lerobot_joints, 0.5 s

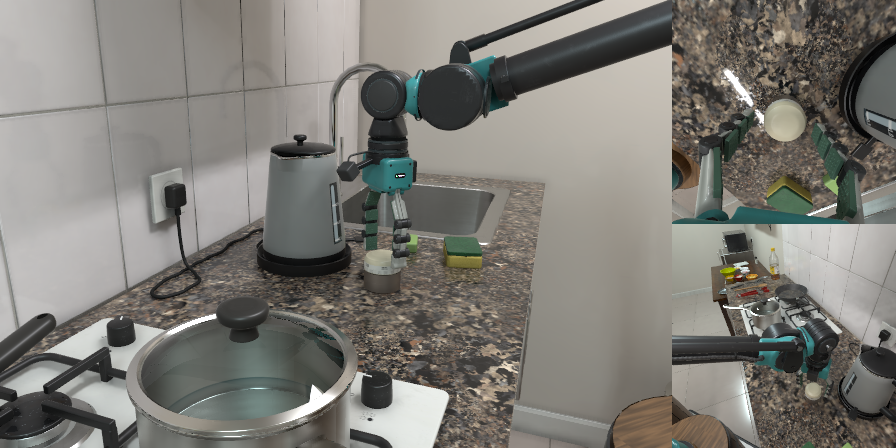R joints -44 14 111 0 90 -46, 626 367 66, 0 0 -100, 100 0 0, 86. Camera -141 791 378, 88 -38 -29, -40 -92 1
{"j1.pos": -44.3, "j2.pos": 14.4, "j3.pos": 110.6, "j4.pos": 0.3, "j5.pos": 89.8, "j6.pos": -45.9, "grip.pos": 74}

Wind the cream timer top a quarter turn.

{"j1.pos": -44.2, "j2.pos": 14.7, "j3.pos": 111.2, "j4.pos": 0.3, "j5.pos": 90.0, "j6.pos": -46.0, "grip.pos": 39}
